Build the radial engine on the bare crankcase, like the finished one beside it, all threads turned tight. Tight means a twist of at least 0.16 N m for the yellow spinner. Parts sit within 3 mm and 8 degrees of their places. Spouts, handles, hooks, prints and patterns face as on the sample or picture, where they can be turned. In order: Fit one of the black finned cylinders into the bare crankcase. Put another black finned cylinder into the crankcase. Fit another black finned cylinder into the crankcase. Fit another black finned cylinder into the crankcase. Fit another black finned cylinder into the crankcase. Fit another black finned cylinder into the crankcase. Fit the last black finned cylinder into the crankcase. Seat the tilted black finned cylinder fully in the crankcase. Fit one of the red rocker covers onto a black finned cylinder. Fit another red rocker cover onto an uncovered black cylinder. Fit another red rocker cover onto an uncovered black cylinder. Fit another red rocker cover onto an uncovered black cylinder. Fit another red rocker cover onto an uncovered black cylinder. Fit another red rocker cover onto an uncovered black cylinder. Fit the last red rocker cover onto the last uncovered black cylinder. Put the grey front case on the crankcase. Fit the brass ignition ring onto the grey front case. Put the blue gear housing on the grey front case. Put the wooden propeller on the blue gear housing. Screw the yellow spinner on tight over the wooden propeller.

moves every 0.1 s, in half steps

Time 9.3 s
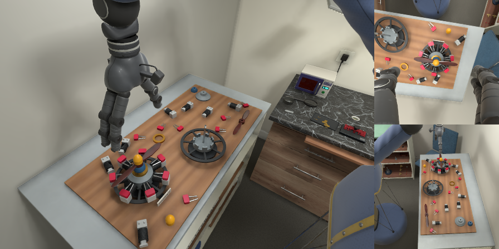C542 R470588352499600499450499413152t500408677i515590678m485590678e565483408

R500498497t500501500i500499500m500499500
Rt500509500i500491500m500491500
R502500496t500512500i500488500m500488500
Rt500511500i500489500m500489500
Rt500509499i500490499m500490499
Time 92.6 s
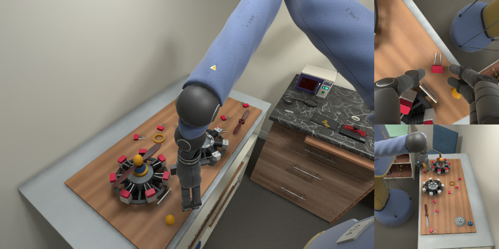C542 R504655339499600500522500403048t500464676i515535678m485535678e562512411

R500502497t500504501i500494500m500495500
R500508497t500504500m500495500
R499514496500498500500t500505500i500494500m500495500
R499520496500496500500t500506500i500494500m500495500
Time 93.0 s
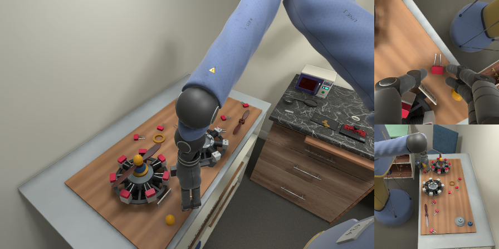C542 R504657339499600500523500403039t500468677i515530678m485530678e561514412

R500518497i500494500m500495500
R502514499t500505500i500494500m500495500
R500510497t500506500i500494500m500495500
R500506497i500494500m500495500
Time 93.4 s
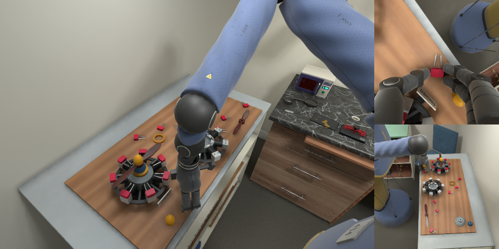C542 R504661339499600500524500403025t500475677i515522678m485524678e559517412

R500502497t500505500i500494500m500495500
Rt500500499i500499500m500499500
Rt500505498i500496498m500498499
Rt500509497i500494497m500496498
Rt500512496i500491497m500493497
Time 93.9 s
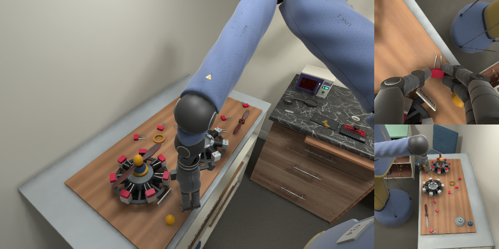C542 R504661339499600500524500403022t500477677i515521678m485522678e559517412

hold
Rt500510497
R500498497
R500492497
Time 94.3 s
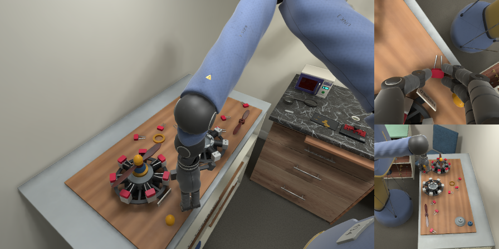C542 R504661339499600500524500403020t500478676i515520678m485521677e559517412

R499482498
R499464511e528474503
R498448527e546464507
R496442554500498500500e566466517
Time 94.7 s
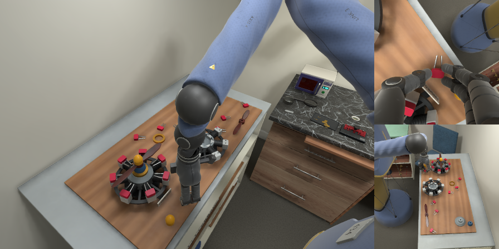C542 R504654343499600500524500403020t500478676i515520678m485521677e564512412

R493446576e578472523
R492452590499498498500e580476521
R491458593500498500500
R490460591502496499500
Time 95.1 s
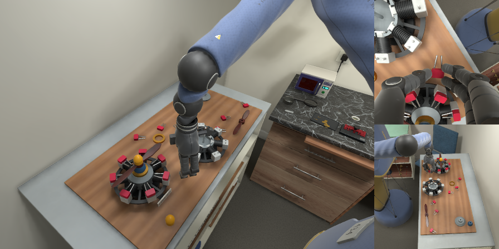C542 R503644361499600499526499403020t500478676i515520678m485521677e581506417

R491462593
R490468594503498500500e551492511
R492476590501498502500e543496510
R495494578
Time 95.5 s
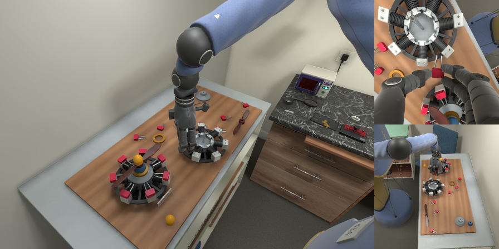C542 R501637382499600499528499404020t500478676i515520678m485521677e593504419

R496512559502498499500
R496522531
R498520507
hold
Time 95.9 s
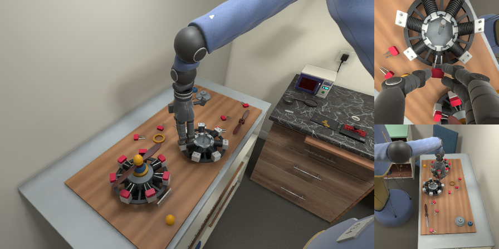C542 R500641391500600499529499404020t500478676i515520678m485521677e593508421

hold
R500498497501500502500
hold
hold
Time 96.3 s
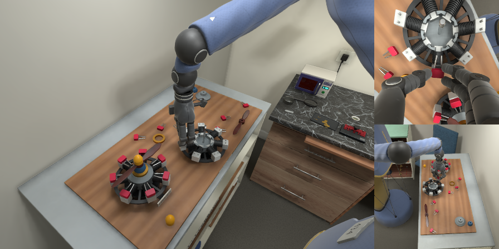C542 R501642391499600500529500404020t500478676i515520678m485521677e594508421

R500498497502496499500
R502502499502494499500
R502504499
R500504497
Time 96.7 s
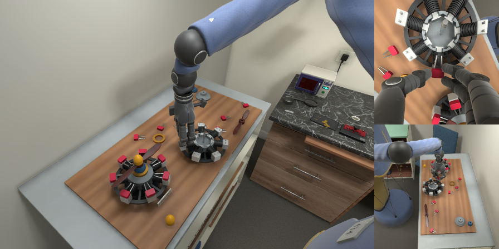C542 R501643391500600500532500405020t500478676i515520678m485521677e593508421

R500504497
R500506497
R500510497
R500512497
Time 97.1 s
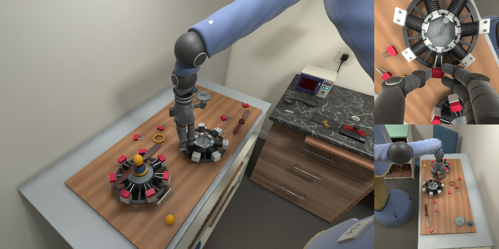C542 R501644391500600500532500405020t500478676i515520678m485521677e593509422

R500510497
R500508497
R500506497
hold
hold
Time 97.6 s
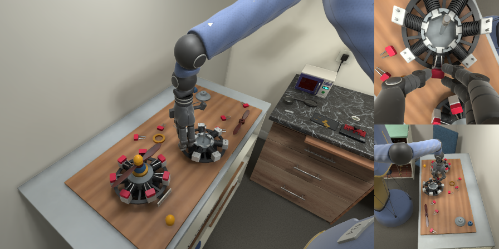C542 R501646391500600500532500405019t500479676i515520678m485521677e592510422

R500502497t500505498i500496499m500497499e495500496
R500498497t500499500i500499500m500499500
R499496496t500498500i500502500m500501500
R499494496t500497500i500503500m500503500
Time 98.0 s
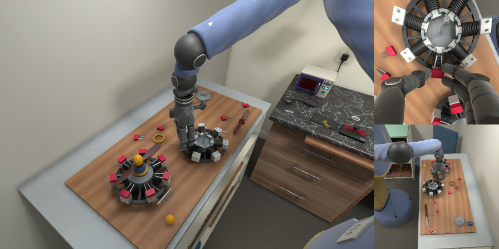C542 R501645391500600500532500405022t500477677i515520678m485522677e592509421

R500488497t500497500i500504500m500504500
R499480498t500492500i500509500m500509500
R487464503t500488500i500513500m500511501
R469456509502502499500t500490500i500510500
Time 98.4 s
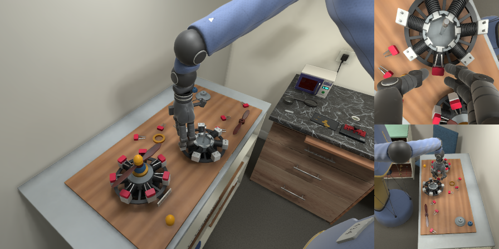C542 R500643391500600500532500405033t500472677i515526678m485528677e593507421

R439474520502506499500
R415498528500508500500m500502500e437512488
R407518534500510500500e427522488
R407528534501510502500e426532489
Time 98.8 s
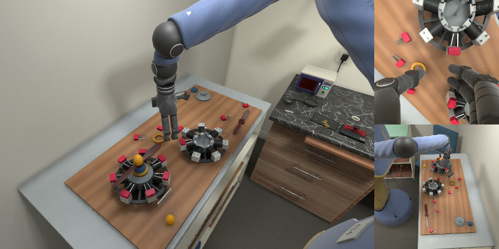C542 R484640398501600500526500403048t500464677i515534678m485535678e580508417

R409532533501510502500e424540491
R412534533501510502500e426544489
R413534532501510502500e426546487
R415534531502510503500e426546484
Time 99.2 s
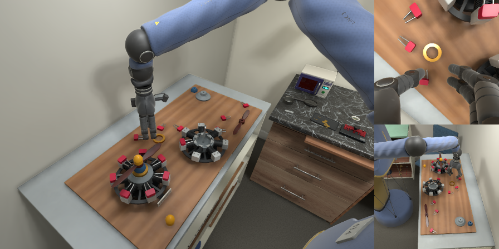C542 R464647406501600499519499402049t500464677i515534678m485535678e564516414

R425530528502508503500e434542483
R440528521501506502500
R463520514
R482516504
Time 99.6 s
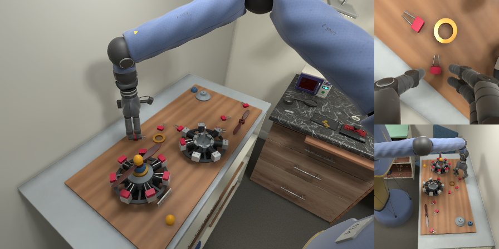C542 R451654411501600499514499401049t500464677i515534678m485535678e552523411

hold
R500500497
hold
hold
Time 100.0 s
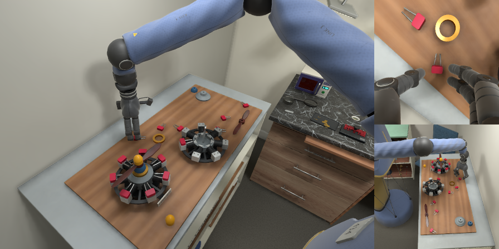C542 R450655411500600500514500401049t500464677i515534678m485535678e552524411

R499502498t500505500i500495500m500495500
R499508498
R500514497501500502500t500505500i500495500m500495500
R500520497t500505500i500495500m500495500
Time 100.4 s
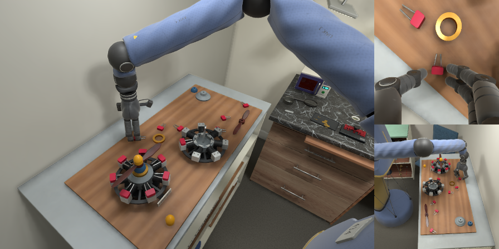C542 R450658412499600500514500401039t500469677i515530678m485530678e551525411

R500518497t500505500i500495500m500495500
R500514497t500505500i500495500m500495500
R500508497t500505500i500495500m500495500
R500504497t500505500i500495500m500495500
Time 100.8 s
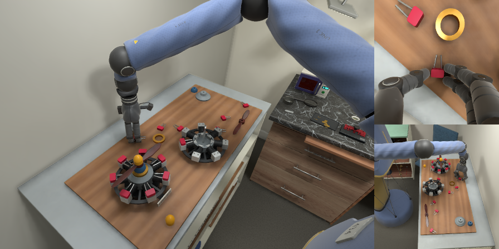C542 R450661412499600500514500401029t500474677i515525678m485525678e551528412

Rt500505500i500495500m500495500
Rt500505500i500495500m500495500
R499502498t500501500i500494500m500495500
Ri500499500m500499500
Rt500505498i500496498m500497498
Rt500509497i500494498m500495498
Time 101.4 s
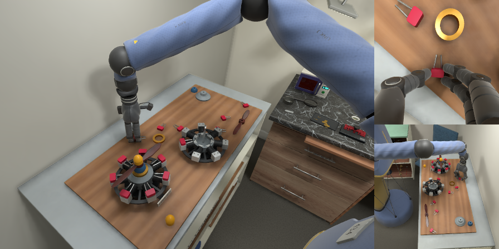C542 R450661412499600500514500401022t500477677i515522678m485521678e551528412

Rt500511496i500491497m500493497
R500498497i500492498m500493498
R500490497
R503478498500502500500
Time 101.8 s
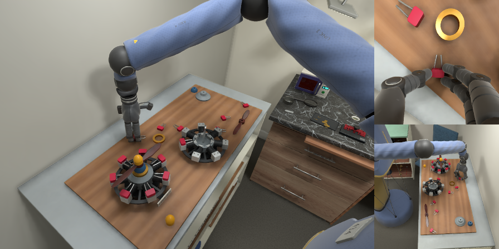C542 R450660412499600500514500401020t500479676i515521678m485520678e551528412

R520460497500506500500
R540446496500514500500e543468512
R563444496500524500500e559466520
R580452496500534500500
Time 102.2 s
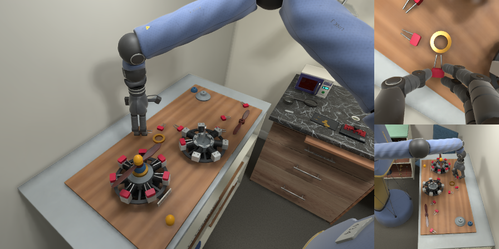C542 R460650411499600500500500400020t500479676i515521678m485520678e560521415

R588462495500538500500
R590468496499538498500
R590470496498538497500
R592470494499538498500e582490524
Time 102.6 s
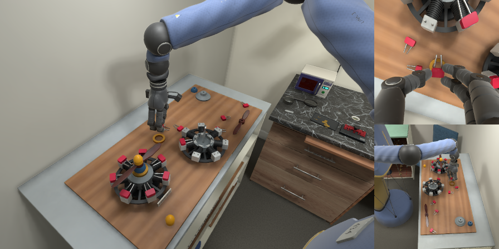C542 R480643411498600500472500404020t500479676i515521678m485520678e580518422

R593472496500538497500e584488520
R593474496499538498500e584496520
R585484495499534498500e579504520
R573496496499528498500e562508515
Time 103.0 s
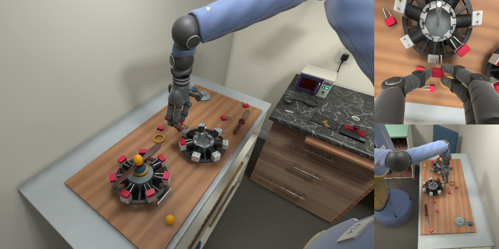C542 R498639410498600501449500414020t500479676i515521678m485520678e600516426

R545510496498516497500e534514511
R518516496499506498500
R503512498
hold
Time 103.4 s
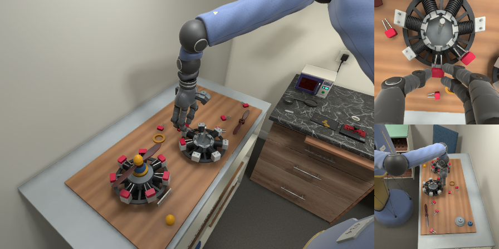C542 R504642410499600500443499418020t500479676i515521678m485520678e605518428

hold
hold
hold
R500500497499500498500
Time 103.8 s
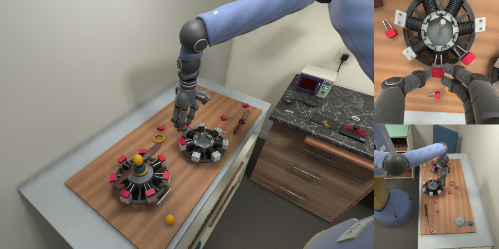C542 R504642410499600500443499418020t500479676i515521678m485520678e605518428

R502504499499502498500
R502506499500502497500
R500504497
R499504496
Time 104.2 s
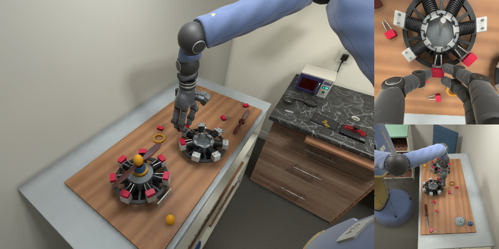C542 R504643410501600499442500418020t500479676i515521678m485520678e603518428

R500506497
R500508497
R500510497
R500512497
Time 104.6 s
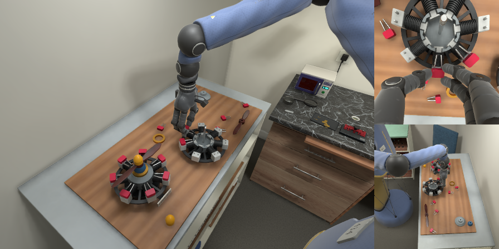C542 R504645410501600499442500418020t500479676i515521678m485520678e603520428

R500510497
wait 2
R500502497t500504499i500496499m500497499
R500498497t500499500i500499500m500499500
R500496497t500498500i500501500m500502500
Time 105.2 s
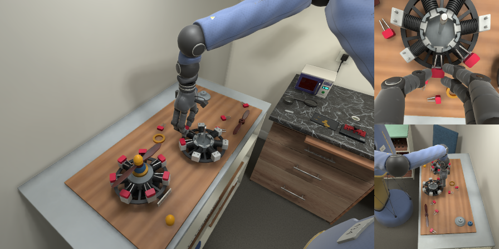C542 R504645410501600499442500418021t500478676i515522678m485520678e603520429

R500494497t500497500i500503500m500503500
R500488497t500497500i500504500m500504500
R496478498t500493500i500508500m500509500
R482470506500502500500t500489500i500512500m500512500
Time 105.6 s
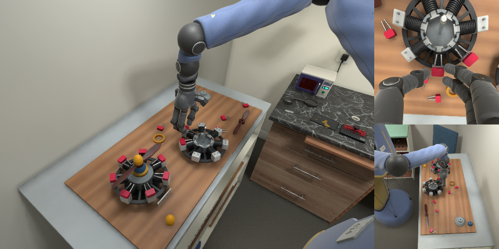C542 R504643410501600499442500418029t500474676i515526678m485525678e603519428

R468472520501506502500t500490500i500509500e482490494
R462504542501510502500e474510500
R467542559500512500500e473532508
R490560561500512500500
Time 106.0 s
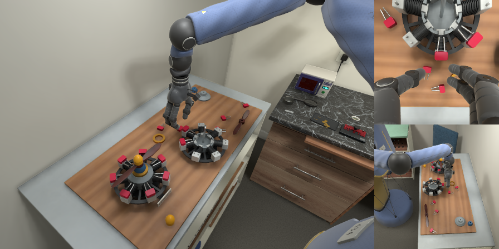C542 R498643417500600499438500421048t500464676i515535678m485534678e598520428

R508554552501510502500
R515540529502506503500
R509526508
R500510497503502500500
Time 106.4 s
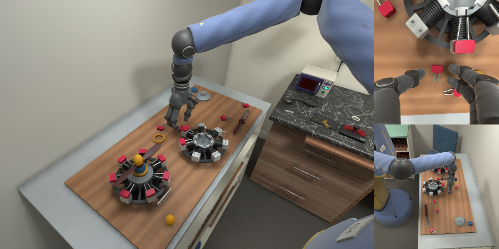C542 R499654427499600499433499425048t500464676i515535678m485535678e600527431

hold
R498500497
hold
Rt500504500i500495500m500496500
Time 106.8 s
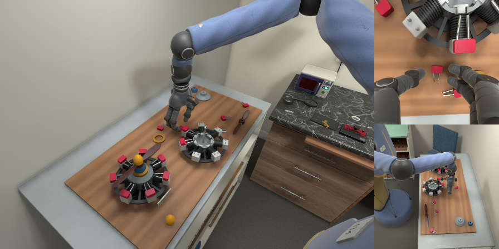C542 R498655427500600500433500426048t500464676i515535678m485535678e599527431

R500500497i500494500m500495500
R500506497t500504500
R500514497t500504500i500494500m500495500
R500520497t500504500i500494500m500495500
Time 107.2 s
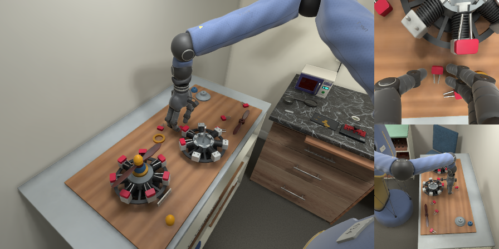C542 R498657427500600500433500426038t500469676i515529678m485530678e599529431

R500518497t500504500i500494500
R499512498t500504500i500494499m500495500
R500508497t500504500i500494499m500496500
R500504497t500504500i500495500m500496500
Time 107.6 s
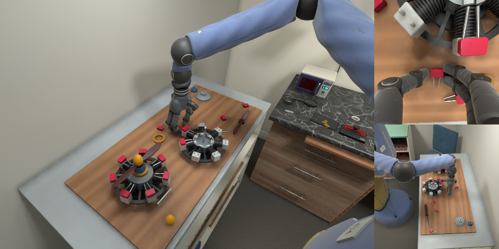C542 R498661427500600500433500426027t500474676i515522678m485524678e598531432

Rt500504500i500496500m500495500
R500500497t500504500i500496500
Rt500499500i500495500m500495500
Rt500501500i500499500m500499500
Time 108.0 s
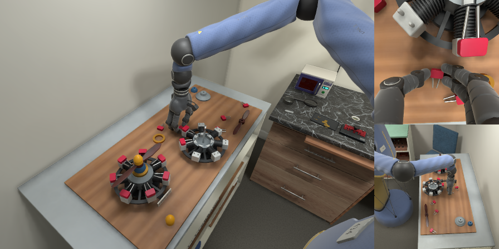C542 R498661427499600500433500426022t500475677i515518678m485522678e598531432

Rt500504499i500499499m500497499
R502502499500500500500t500509497i500497498m500495498
R502500499t500511496i500494497m500492497
R500498497t500510497i500495498
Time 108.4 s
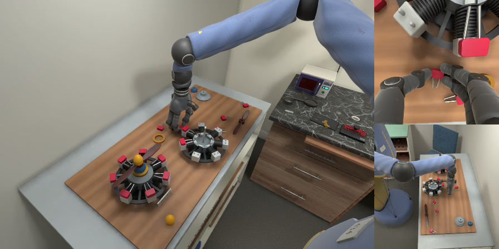C542 R498661427499600500433499426019t500478676i515517677m485522678e598531432

R500490497i500495499e496496498
R500480497i500496499e499488496
R499458496500498500500m500491497
R503436498500494500500
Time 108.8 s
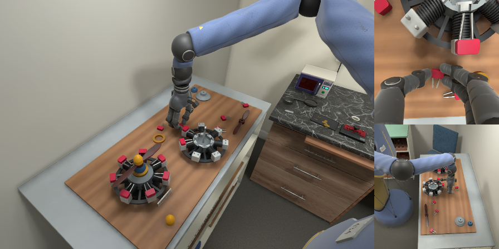C542 R498655427499600500434499425019t500478676i515516677m485522678e599528431

R517418499500488500500
R537416502500482500500e545454490
R566438504500478500500e566462494
R589464504499478498500
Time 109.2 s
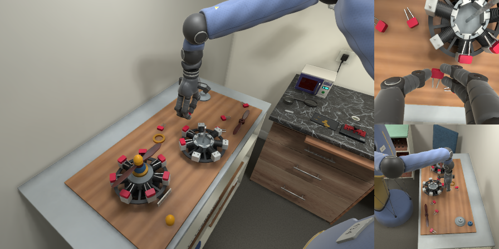C542 R509641428499600500445499417019t500478676i515516677m485522678e610518429

R601484503499478498500
R602492497500478497500
R596496476500478497500e588502500
R586494454500480500500e579500494
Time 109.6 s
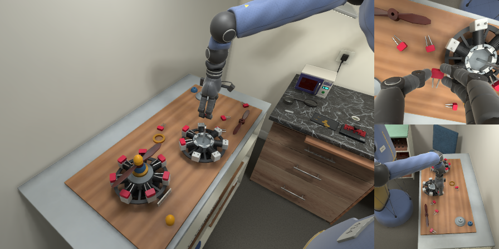C542 R531640425499600500459499409019t500478676i515516677m485522678e631518429

R569494429500480500500e558500493
R550494411500478497500e535498496
R532496401500478497500e513496497
R521498400499480498500e500494497
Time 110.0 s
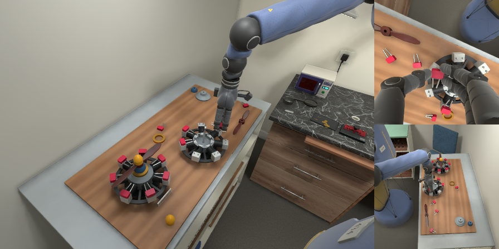C542 R541639406499600501474501403019t500478676i515516677m485522678e641516428

R517500411499482498500e494496499
R513504429499486498500e491500502
R508510455e492506503
R502512480
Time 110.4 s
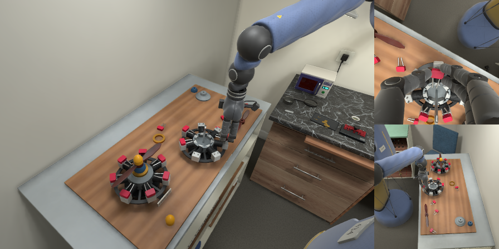C542 R543641394499600501482501402018t500478676i515516677m485522678e638515427

R501508492
R499502496
hold
hold
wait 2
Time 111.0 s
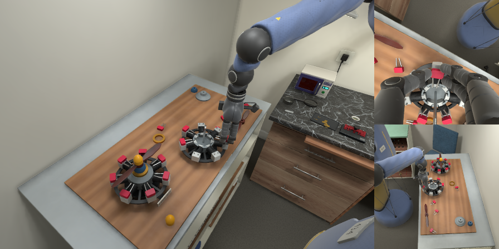C542 R543642394499600500482500402018t500478676i515516677m485522678e638516428

R502498496500494500500
R502498496498490501500
R503500498498488501500i500498499
R503500498500490500500
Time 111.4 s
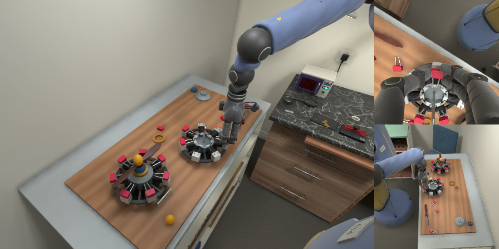C542 R544642394499600499488499401019t500478676i515516677m485522678e639517428

hold
R499498496501498502500
R499500496
R500504497
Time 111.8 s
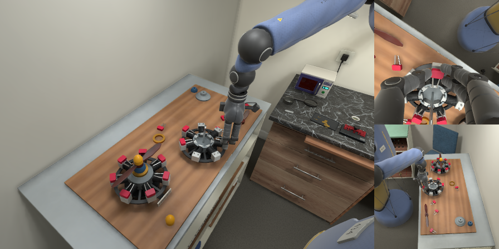C542 R544642393498600500491499400019t500478676i515516677m485522678e639517428

R500506497
R499508498
R500508497
R500508497
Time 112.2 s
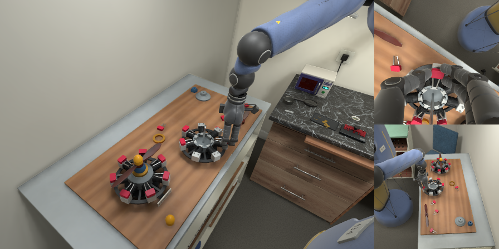C542 R544644393498600500491500400019t500478676i515516677m485522678e639518429

R500510497
R500508497
R500504497
hold
hold
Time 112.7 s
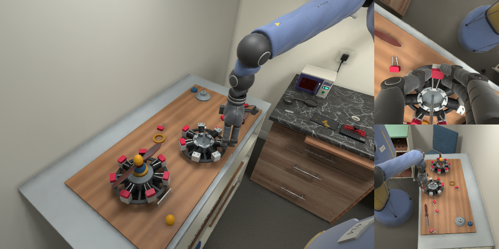C542 R544646393498600500491499400018t500478676i515516677m485522678e639519429

R500500497t500504499i500499500m500495499
R500496497t500499500i500499500m500499500
R500496497t500498500i500501500m500501500
R499494496t500497500i500503500m500503500
R499486496i500504500e501490494
